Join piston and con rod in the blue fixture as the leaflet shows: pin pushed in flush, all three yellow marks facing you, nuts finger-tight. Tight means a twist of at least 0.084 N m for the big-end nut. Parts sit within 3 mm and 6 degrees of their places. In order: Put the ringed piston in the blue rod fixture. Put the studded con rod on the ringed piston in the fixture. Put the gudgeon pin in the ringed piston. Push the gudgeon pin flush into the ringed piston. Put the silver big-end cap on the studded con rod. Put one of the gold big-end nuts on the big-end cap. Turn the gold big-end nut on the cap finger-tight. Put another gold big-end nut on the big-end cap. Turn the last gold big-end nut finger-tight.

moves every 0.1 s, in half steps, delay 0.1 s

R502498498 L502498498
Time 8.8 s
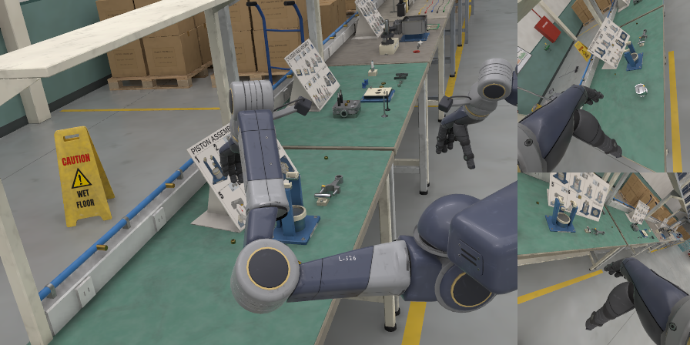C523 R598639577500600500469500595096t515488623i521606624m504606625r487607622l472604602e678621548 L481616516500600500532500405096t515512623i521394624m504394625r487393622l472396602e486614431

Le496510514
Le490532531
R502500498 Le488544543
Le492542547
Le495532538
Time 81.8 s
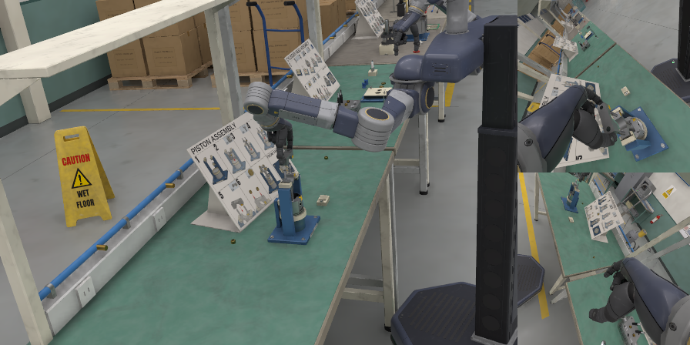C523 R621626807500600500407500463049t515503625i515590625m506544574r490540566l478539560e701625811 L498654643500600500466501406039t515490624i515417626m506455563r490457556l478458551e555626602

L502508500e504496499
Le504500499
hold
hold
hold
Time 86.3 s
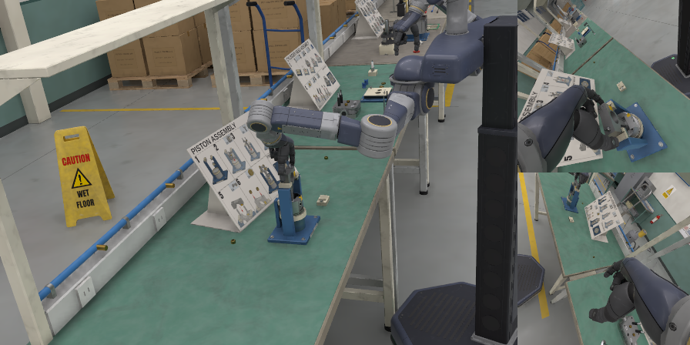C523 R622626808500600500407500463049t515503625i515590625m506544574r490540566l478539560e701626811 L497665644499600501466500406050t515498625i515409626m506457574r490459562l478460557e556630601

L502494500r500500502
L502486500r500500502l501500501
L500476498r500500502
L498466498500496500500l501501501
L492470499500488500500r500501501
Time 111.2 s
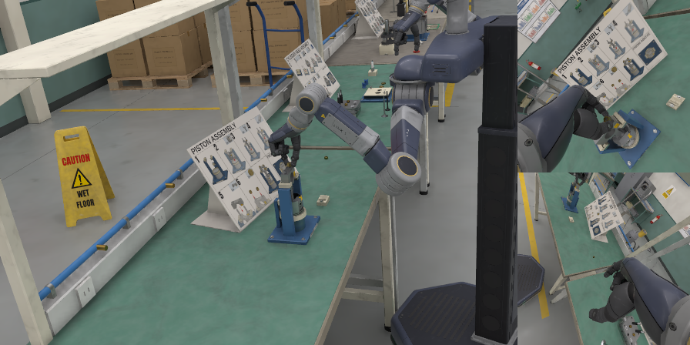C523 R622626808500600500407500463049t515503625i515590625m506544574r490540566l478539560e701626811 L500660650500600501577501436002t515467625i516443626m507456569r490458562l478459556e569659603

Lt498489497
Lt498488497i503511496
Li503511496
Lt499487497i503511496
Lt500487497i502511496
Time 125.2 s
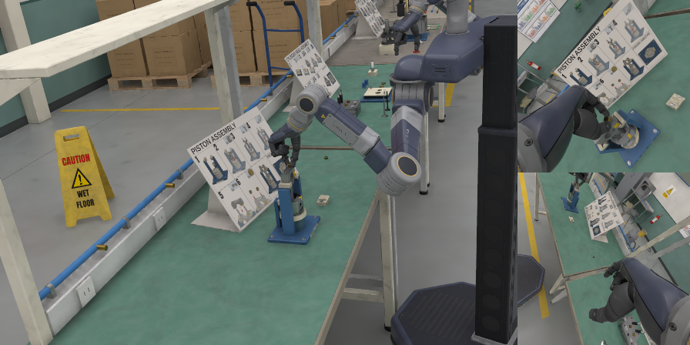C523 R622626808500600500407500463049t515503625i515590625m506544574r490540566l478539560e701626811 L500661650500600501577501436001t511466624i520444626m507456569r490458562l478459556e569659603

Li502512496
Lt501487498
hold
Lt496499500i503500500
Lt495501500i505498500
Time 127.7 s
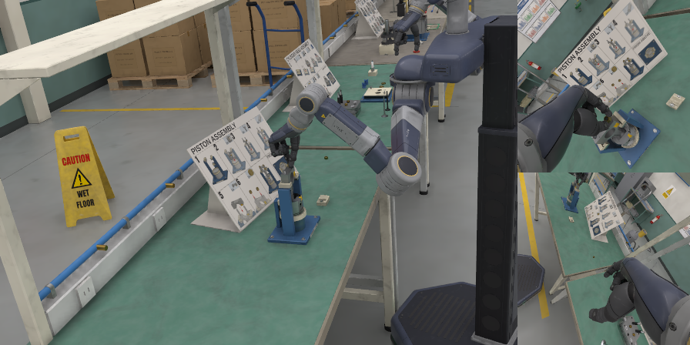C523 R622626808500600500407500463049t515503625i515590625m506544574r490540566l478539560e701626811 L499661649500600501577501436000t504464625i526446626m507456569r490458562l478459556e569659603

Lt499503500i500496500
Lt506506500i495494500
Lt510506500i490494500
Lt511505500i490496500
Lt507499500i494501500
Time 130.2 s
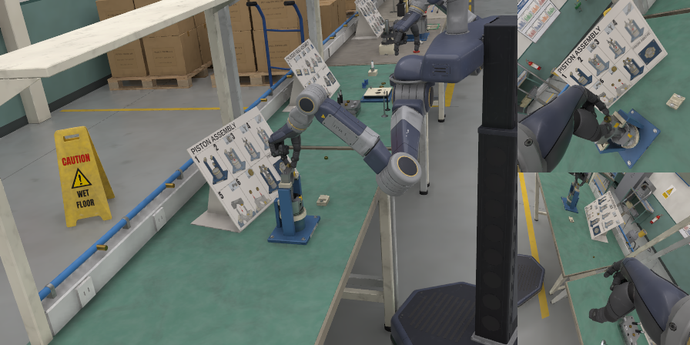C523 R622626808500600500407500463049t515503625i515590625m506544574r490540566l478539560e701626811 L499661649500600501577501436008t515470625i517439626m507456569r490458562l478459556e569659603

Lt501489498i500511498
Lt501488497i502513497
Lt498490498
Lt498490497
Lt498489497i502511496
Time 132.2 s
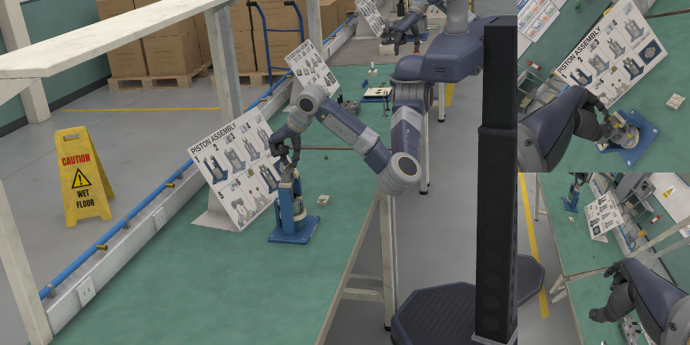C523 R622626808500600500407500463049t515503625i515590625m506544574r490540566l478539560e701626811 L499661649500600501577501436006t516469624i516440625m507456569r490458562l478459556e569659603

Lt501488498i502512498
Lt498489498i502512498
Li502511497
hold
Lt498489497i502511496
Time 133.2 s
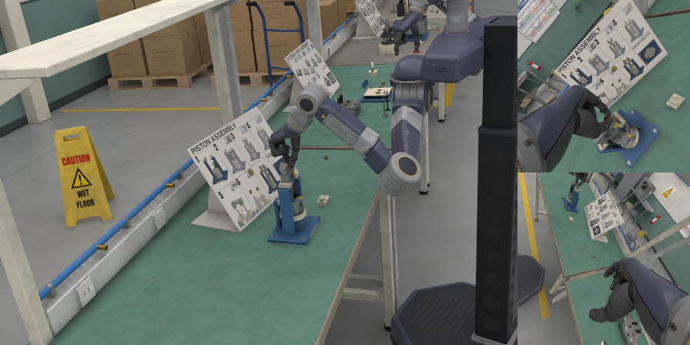C523 R622626808500600500407500463049t515503625i515590625m506544574r490540566l478539560e701626811 L500661649500600501577501436000t509464625i522445626m507456569r490458562l478459556e569659603

Lt497497500i502502500
Lt495500500i503499500
Lt495501499i504498499
Lt499503500i501496500
L502500498t505506500i496494500
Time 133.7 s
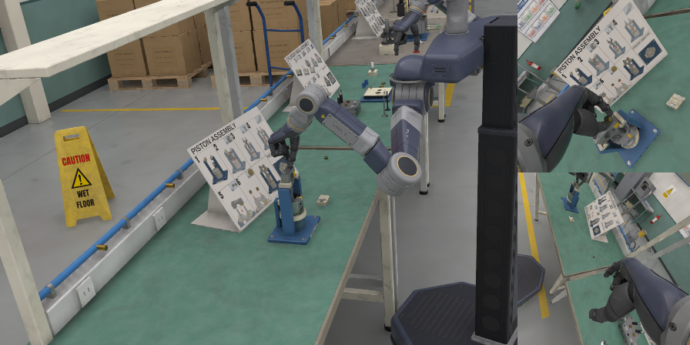C523 R622626808500600500407500463049t515503625i515590625m506544574r490540566l478539560e701626811 L499661650500600501577501436000t503465624i527445626m507456569r490458562l478459556e569659603

Lt510506500i491494500
Lt511505500i490496500
Lt508500500i494500500
Lt504494499i498506499
Lt502488498i501512498
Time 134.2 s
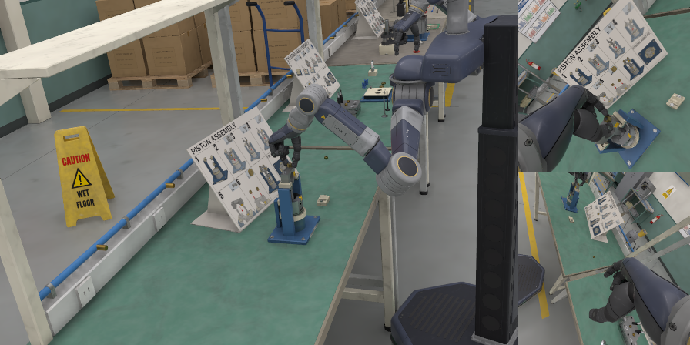C523 R622626808500600500407500463049t515503625i515590625m506544574r490540566l478539560e701626811 L499661649500600501577501436005t516468625i516441626m507456569r490458562l478459556e569659603

Lt500488497i501512497
Lt498490498i502511497
Lt497490497i502511496
Lt498489497i503511496
Lt498489497i503511496
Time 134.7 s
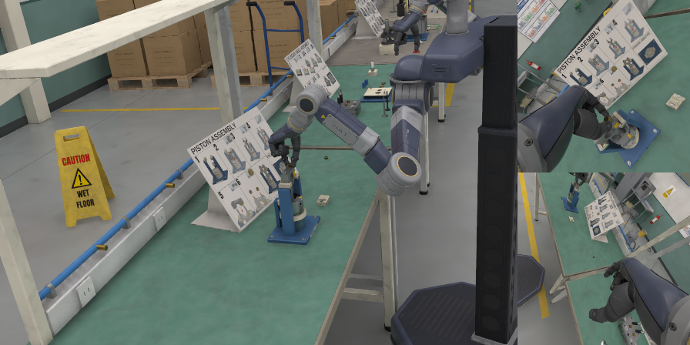C523 R622626808500600500407500463049t515503625i515590625m506544574r490540566l478539560e701626811 L500661650500600501577501436002t513466625i517443626m507456569r490458562l478459556e569659603

Lt499488497i503512496
Lt499487497
Lt500487498i501512497
Li501512497
hold
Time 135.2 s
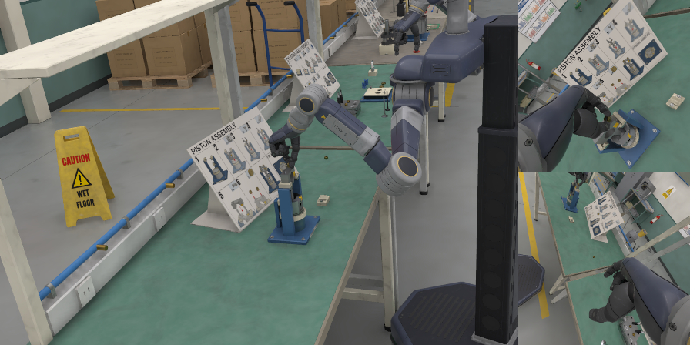C523 R622626808500600500407500463049t515503625i515590625m506544574r490540566l478539560e701626811 L500661649500600501577501436000t508464625i522446626m507456569r490458562l478459556e569659603

Lt496499499i503501499
Lt495501499i505498499
Lt497502500i503497500
Lt502505500i499494500
Lt508506500i492494500
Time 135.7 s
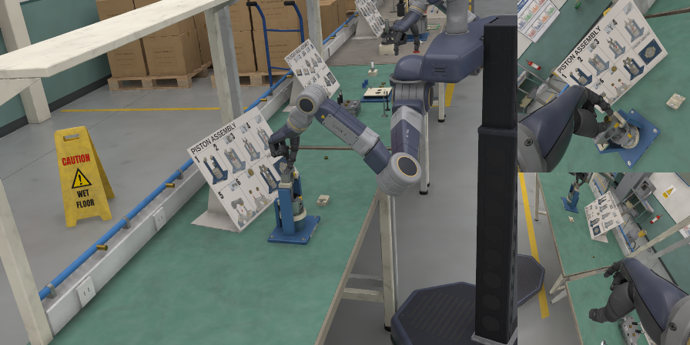C523 R622626808500600500407500463049t515503625i515590625m506544574r490540566l478539560e701626811 L499661649500600501577501436001t504466625i527444626m507456569r490458562l478459556e569659603

Lt511506500i489495500
Lt509502500i491498500
Lt505497499i496504499
L502500500t502490498i500510498
Lt501487498i502513498
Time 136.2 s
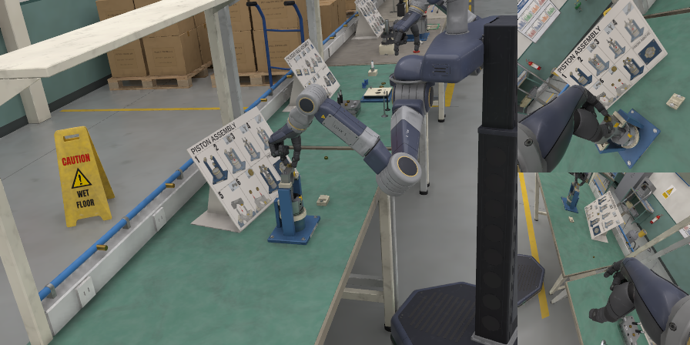C523 R622626808500600500407500463049t515503625i515590625m506544574r490540566l478539560e701626811 L499661649500600501577501436003t516467624i516442625m507456569r490458562l478459556e569659603

Lt499489498i502511497
Lt498490498i502511497
Lt498489497
Li503511496
Lt499488497
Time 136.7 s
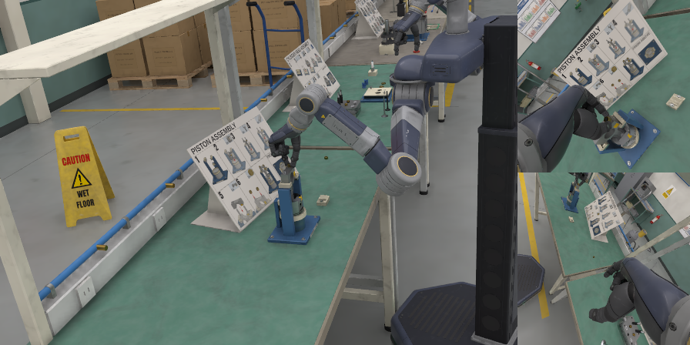C523 R622626808500600500407500463049t515503625i515590625m506544574r490540566l478539560e701626811 L500661650500600501577501436001t512466625i518444626m507456569r490458562l478459556e569659603

Lt499487497i503511496
Li503511497
Lt501487498i502512497
Lt502487498
Lt497498500i502501500
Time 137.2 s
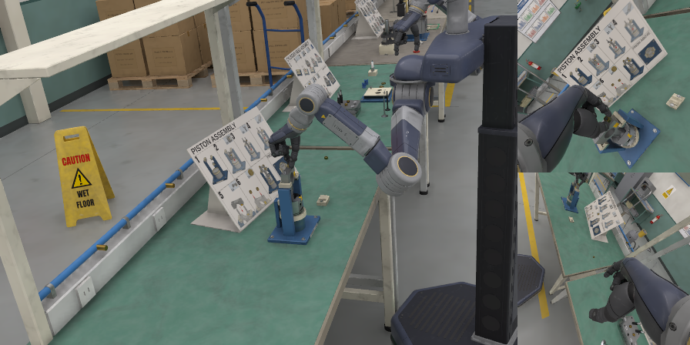C523 R622626808500600500407500463049t515503625i515590625m506544574r490540566l478539560e701626811 L500661649500600501577501436000t507464625i524447626m507456569r490458562l478459556e569659603

Lt496500500i504498500
Lt496501499i504497499
Lt500504500i500495500
Lt506506500i495494500
Lt511506500i490494500
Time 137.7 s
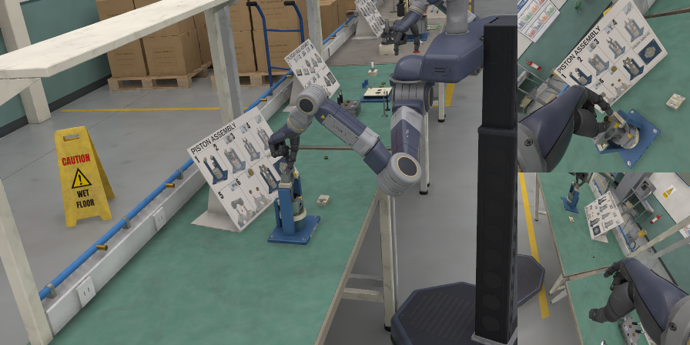C523 R622626808500600500407500463049t515503625i515590625m506544574r490540566l478539560e701626811 L499661650500600501577501436004t507468625i523441626m507456569r490458562l478459556e569659603

Lt511504500i490496500
Lt507499499i494501499
Lt503493499i499508499
Lt501488498i502513498
Lt498489498i502512498
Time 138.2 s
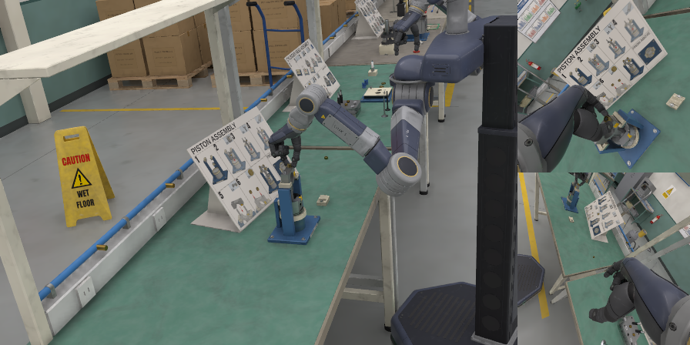C523 R622626808500600500407500463049t515503625i515590625m506544574r490540566l478539560e701626811 L499661650500600501577501436003t516467624i516442626m507456569r490458562l478459556e569659603

Li502511497
Lt498490497i502511496
Lt499489497
Lt499488497i503511496
Lt499487497
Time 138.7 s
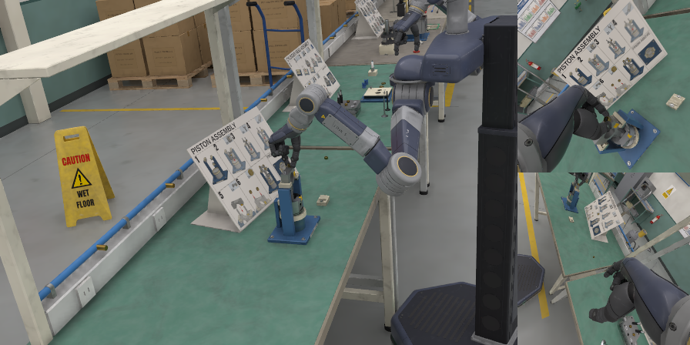C523 R622626808500600500407500463049t515503625i515590625m506544574r490540566l478539560e701626811 L500661650500600501577501436002t513466625i518444626m507456569r490458562l478459556e569659603

Lt499487497i503511496
Lt500487497i502512496
Lt501487498
Lt497497500i502502500
Lt496499500i503499500
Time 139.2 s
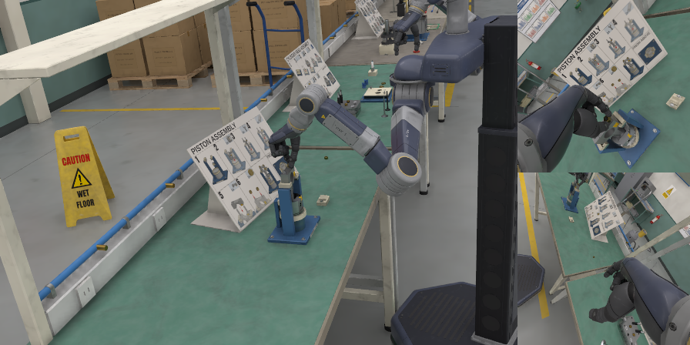C523 R622626808500600500407500463049t515503625i515590625m506544574r490540566l478539560e701626811 L500661650500600501577501436000t506464625i524446626m507456569r490458562l478459556e569659603

Lt496501500i504498500
Lt498503500i502497500
Lt503505500i497494500
Lt509506500i491494500
Lt512505500i489495500
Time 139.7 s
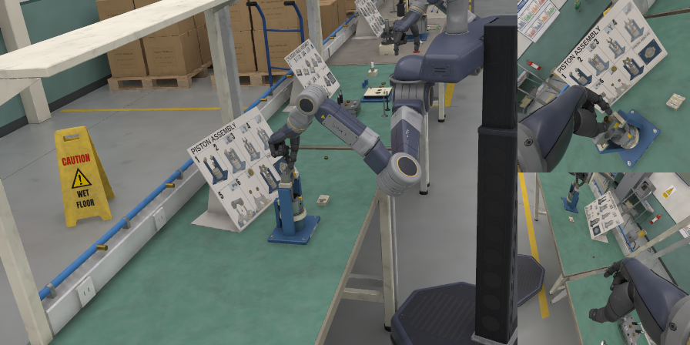C523 R622626808500600500407500463049t515503625i515590625m506544574r490540566l478539560e701626811 L499661650500600501577501436006t509469625i521440626m507456569r490458562l478459556e569659603

Lt509501499i493499500
Lt505495499i498505499
Lt502490498i501511498
Lt501488497i502513497
Lt498490497
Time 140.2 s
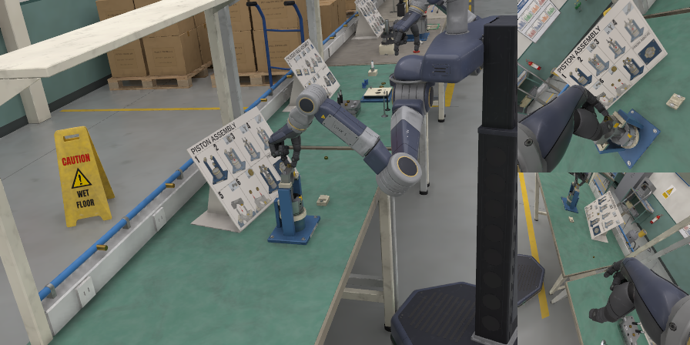C523 R622626808500600500407500463049t515503625i515590625m506544574r490540566l478539560e701626811 L499661650500600501577501436002t516466624i517443626m507456569r490458562l478459556e569659603

hold
Lt498489497i502511496
Lt498489497
Lt499488497i503512496
Lt499487498
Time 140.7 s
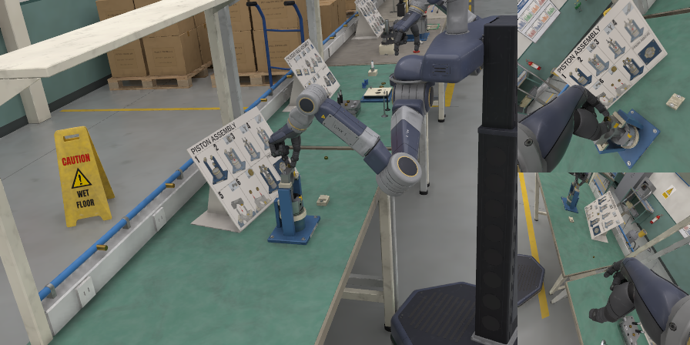C523 R622626808500600500407500463049t515503625i515590625m506544574r490540566l478539560e701626811 L500661650500600501577501436001t511466624i520444626m507456569r490458562l478459556e569659603

Li502512497
Lt501487498
hold
Lt496498499i503501499
Lt494500499i505499499
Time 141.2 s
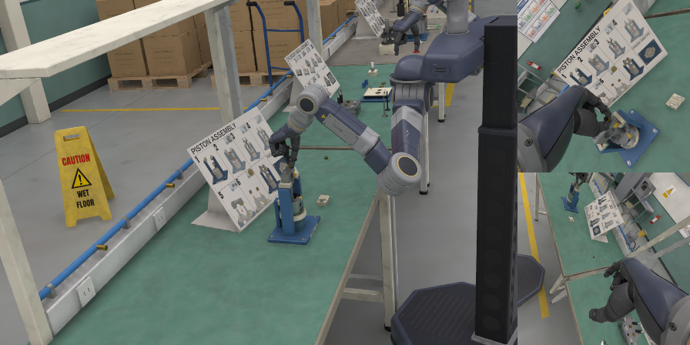C523 R622626808500600500407500463049t515503625i515590625m506544574r490540566l478539560e701626811 L500661650500600501577501436000t507464625i523446626m507456569r490458562l478459556e569659603

Lt496501500i505498500
Lt501504500i500495500
Lt507506500i494494500
Lt511506500i489494500
Lt510503500i491498500
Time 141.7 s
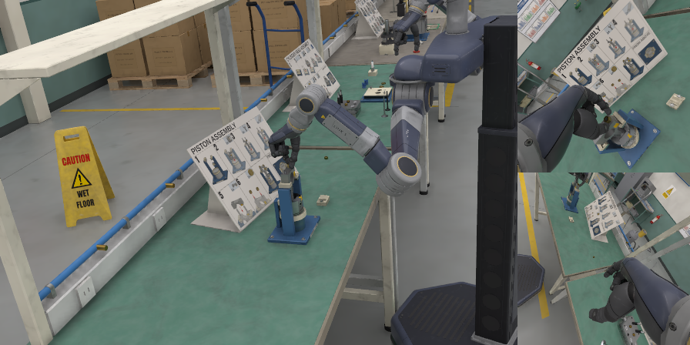C523 R622626808500600500407500463049t515503625i515590625m506544574r490540566l478539560e701626811 L500661650500600501577501436006t510469625i521440626m507456569r490458562l478459556e569659603

Lt506498499i495503499
Lt503491498i500509498
Lt501488498i501512498
Lt499489498i502512498
Lt498489498i502511497
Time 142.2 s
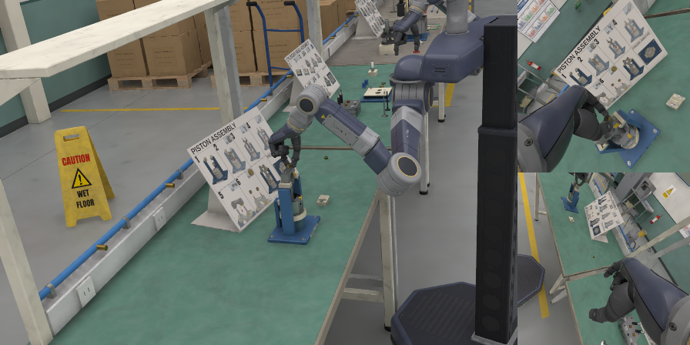C523 R622626808500600500407500463049t515503625i515590625m506544574r490540566l478539560e701626811 L500661650500600501577501436002t516467625i516443626m507456569r490458562l478459556e569659603

Lt498489497i502511496
Lt499489497i503511496
Lt499488497i503511496
Lt499487497i503511496
Li502512496
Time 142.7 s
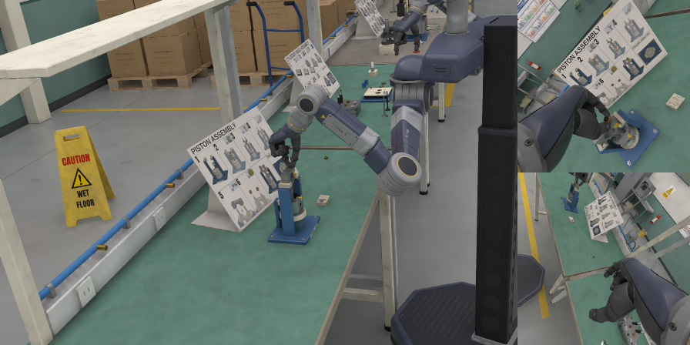C523 R622626808500600500407500463049t515503625i515590625m506544574r490540566l478539560e701626811 L500661650500600501577501436000t510465625i520445626m507456569r490458562l478459556e569659603

Lt501487498
hold
Lt498498500i503501500
Lt496500499i505499500
Lt496501499i505498500
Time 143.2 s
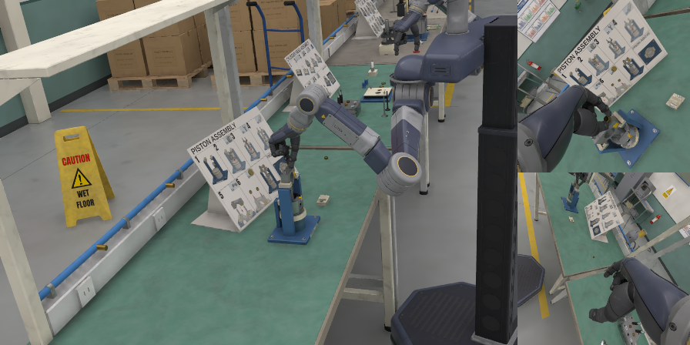C523 R622626808500600500407500463049t515503625i515590625m506544574r490540566l478539560e701626811 L500661650500600501577501436000t506464625i525446626m507456569r490458562l478459556e569659603

Lt499503500i501497500
Lt504505500i495494500
Lt510506500i491494500
Lt511505500i490496500
Lt508500500i494501500
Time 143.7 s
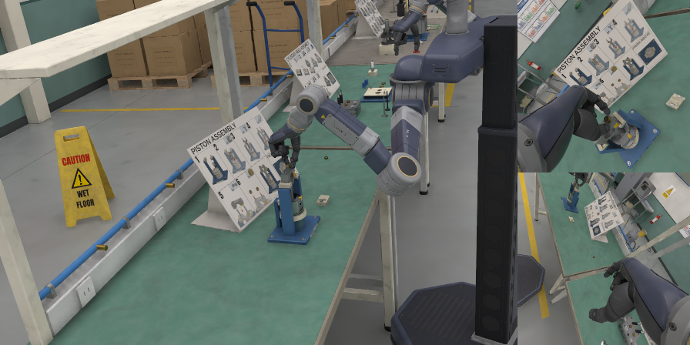C523 R622626808500600500407500463049t515503625i515590625m506544574r490540566l478539560e701626811 L500661650500600501577501436008t513470624i519439626m507456569r490458562l478459556e569659603

Lt504494499i498507499
Lt502488498i501512498
Lt500488497i501512497
Lt498489498
Li502511496
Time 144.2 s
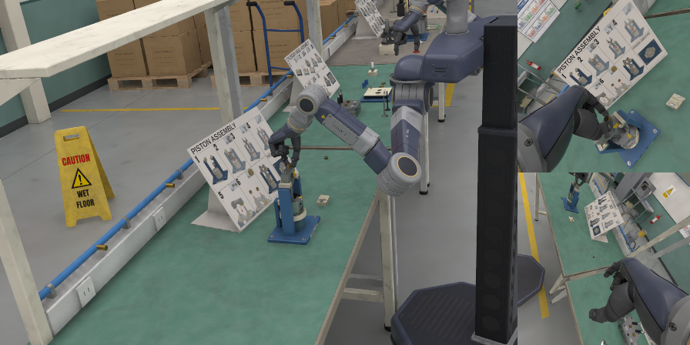C523 R622626808500600500407500463049t515503625i515590625m506544574r490540566l478539560e701626811 L500661650500600501577501436002t516467625i516443626m507456569r490458562l478459556e569659603

Lt498489497i503512496
Lt498488497
Li503512496
Lt499487497i503512496
hold
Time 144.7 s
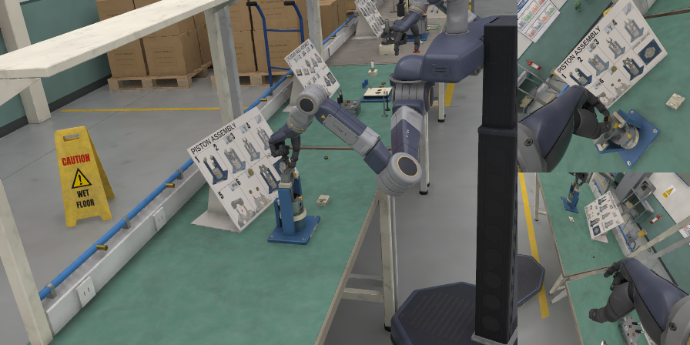C523 R622626808500600500407500463049t515503625i515590625m506544574r490540566l478539560e701626811 L500661650500600501577501436000t511465625i521445626m507456569r490458562l478459556e569659603

Lt500487497i501512496
hold
Lt495498500i504501500
Lt493500500i505499500
Lt495501500i503498500
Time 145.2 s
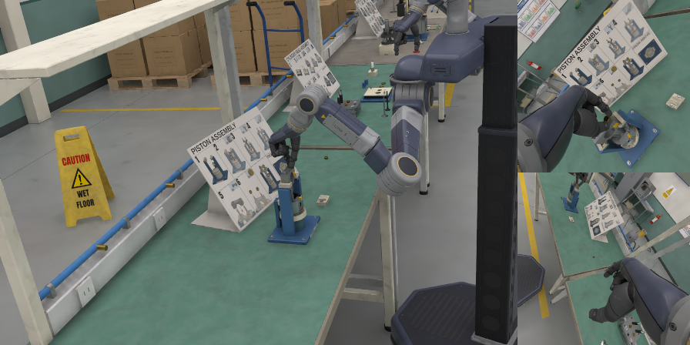C523 R622626808500600500407500463049t515503625i515590625m506544574r490540566l478539560e701626811 L500661650500600501577501436000t505465625i526446626m507456569r490458562l478459556e569659603

Lt501504499i498495500
L502500498t508506500i493494500
Lt511505500i489495500
Lt510502500i492498500
Lt505496499i496504499
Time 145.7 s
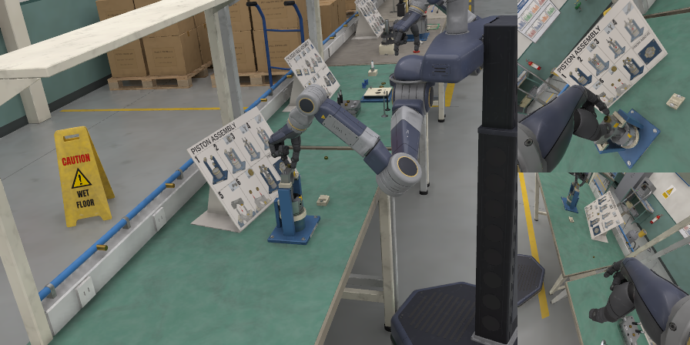C523 R622626808500600500407500463049t515503625i515590625m506544574r490540566l478539560e701626811 L500661650500600501577501436008t514470625i517439626m507456569r490458562l478459556e569659603

Lt502490498i500510498
Lt501487497i502513497
Lt498489497i502512497
hold
Lt498489497i502511496
Lt498488497i503512496
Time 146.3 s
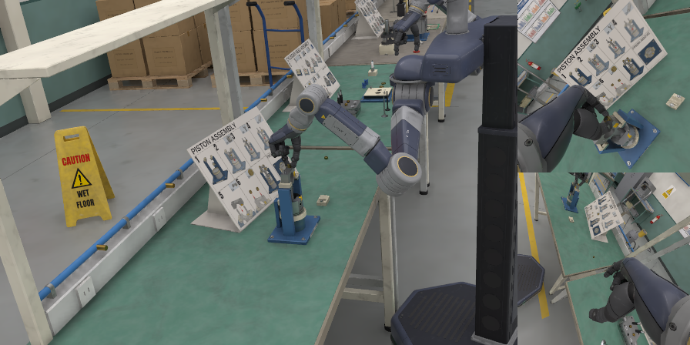C523 R622626808500600500407500463049t515503625i515590625m506544574r490540566l478539560e701626811 L500661650500600501577501436003t515467625i517443626m507456569r490458562l478459556e569659603

hold
Lt497487497i503512496
Lt497486497i502513496
Li502514496
hold
Lt501491499i500510497
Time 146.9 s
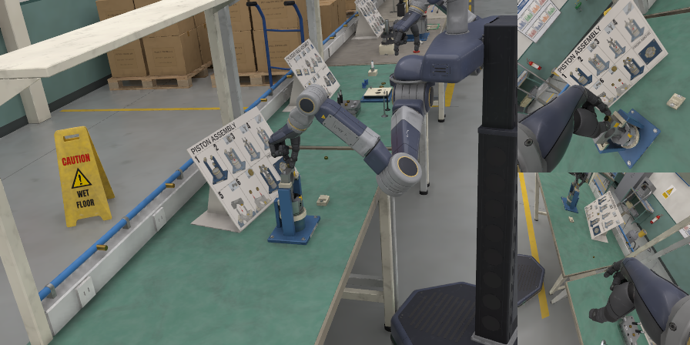C523 R622626808500600500407500463049t515503625i515590625m506544574r490540566l478539560e701626811 L500661649500600501577501436000t510464625i524445626m507456569r490458562l478459556e569659603

Lt497496499i501504498
Lt493500499i503499499
Lt494501499i503498500
Lt499503499i500495500
Lt506505500i495494500
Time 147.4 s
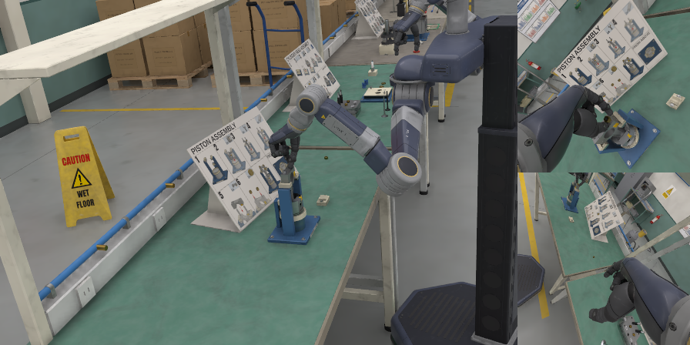C523 R622626808500600500407500463049t515503625i515590625m506544574r490540566l478539560e701626811 L499661650500600501577501436001t505466624i526443626m507456569r490458562l478459556e569659603

Lt510506500i491494500
Lt501500500i499500500
Lt499499500i501501500m500500501r500501501l500501501
Lt502500500i497498500m499501504r500500502l500500502
Lt507501500i494496500m499501505l500500502
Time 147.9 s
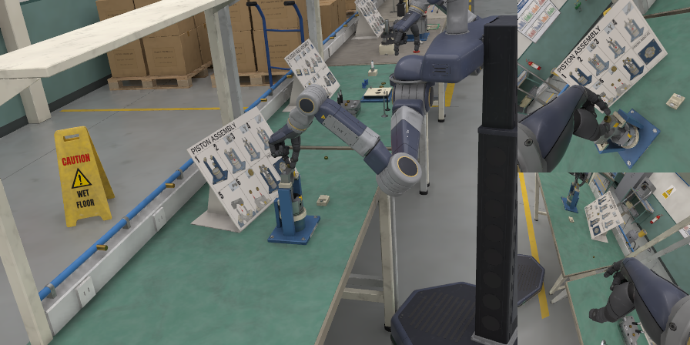C523 R622626808500600500407500463049t515503625i515590625m506544574r490540566l478539560e701626811 L500661650500600501577501436005t510468624i522440626m507456571r490458563l478460557e569659603

Lt506501500r500500502l500500502
L502496500t503495499i497503499m500500501r500502503l501502502
L502492500t501491498i499508498m500500498r500502500l501501500e491502505
L502486502t500498500i499501500m501500500r500501501l501501501e485504508
L503482508t500496499i500503499m500500499r500500499l500500499e481502510
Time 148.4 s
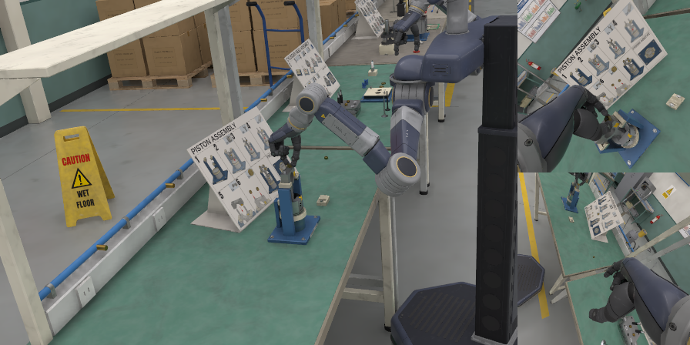C523 R622626808500600500407500463049t515503625i515590625m506544574r490540566l478539560e701626811 L500659650500600501577501436002t515466624i516441625m506457573r490460565l479461559e568660604

L509486521t500498499i500501499m500500497r500499498l500500498e481502510
L515494542t500496499i500504499r500500497e483502510
L520506565500498500500t500498500i500501500e482506512
L525520586t500503501i500497501m500500501r500500501l500500501e480512518
L529530601500498500500t500508501i499492501m500500502r500500502l500500502e475518523
